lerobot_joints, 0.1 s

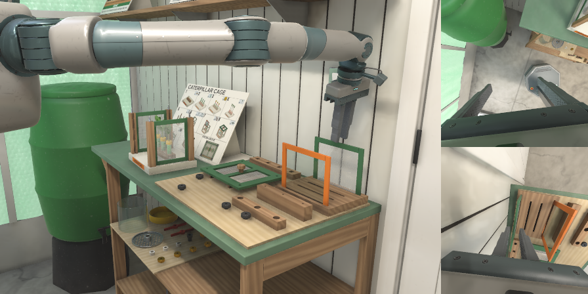R joints 94 66 -99 44 -73 79 -89, 633 -742 189, 22 13 -97, -89 42 -14, 26. L joints 109 79 -83 128 -70 108 -127, 396 418 339, 0 0 -100, 0 -100 0, 128. Torso joints 788. Base. Camera -484 -1012 456, 83 50 -26, 52 -86 0
{"right_j1.pos": 94.3, "right_j2.pos": 65.8, "right_j3.pos": -99.4, "right_j4.pos": 43.6, "right_j5.pos": -72.8, "right_j6.pos": 78.8, "right_j7.pos": -89.4, "right_grip.pos": 20, "left_j1.pos": 109.4, "left_j2.pos": 78.7, "left_j3.pos": -82.9, "left_j4.pos": 128.4, "left_j5.pos": -70.2, "left_j6.pos": 107.7, "left_j7.pos": -127.0, "left_grip.pos": 100, "t1.pos": 788.0, "forward.pos": 0.0, "left.pos": 0.0, "turn_left.pos": 0.0}

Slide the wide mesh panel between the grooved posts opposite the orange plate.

{"right_j1.pos": 91.6, "right_j2.pos": 64.9, "right_j3.pos": -99.1, "right_j4.pos": 42.7, "right_j5.pos": -71.8, "right_j6.pos": 76.7, "right_j7.pos": -90.0, "right_grip.pos": 20, "left_j1.pos": 109.4, "left_j2.pos": 78.7, "left_j3.pos": -82.9, "left_j4.pos": 128.4, "left_j5.pos": -70.2, "left_j6.pos": 107.8, "left_j7.pos": -127.0, "left_grip.pos": 100, "t1.pos": 788.0, "forward.pos": 0.0, "left.pos": 0.0, "turn_left.pos": 0.0}
